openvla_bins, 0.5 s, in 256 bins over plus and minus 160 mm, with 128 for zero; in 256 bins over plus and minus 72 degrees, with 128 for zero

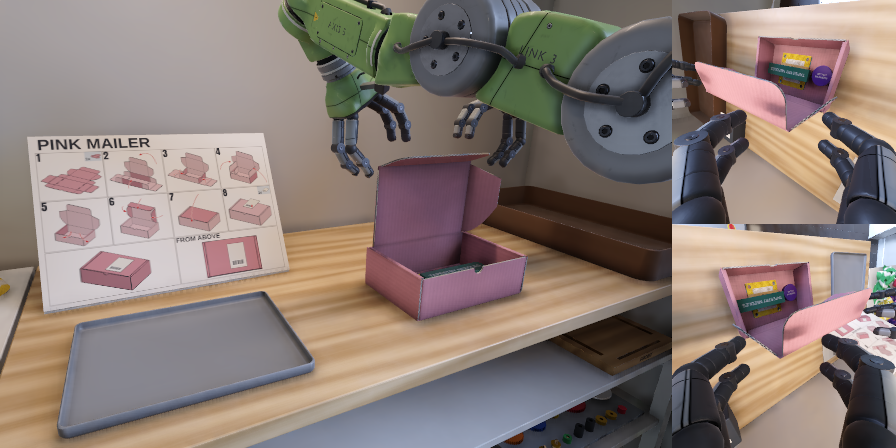R 291 -154 846, -51 86 1, -79 -47 -40, 84, tips 18 -50 147, 18 50 147, -18 51 146, -18 -50 146. L 76 -127 741, 45 74 50, -67 65 -36, 84, tips 19 50 147, 18 -50 147, -18 -51 147, -18 51 147. Base. Camera 353, 3 -96 -29

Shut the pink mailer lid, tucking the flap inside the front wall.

101 155 122 131 126 129 171 128 128 128 128 128 128 128 128 128 128 128 128 153 149 147 131 127 129 171 128 128 128 128 128 128 128 128 128 128 128 128 128 128 128
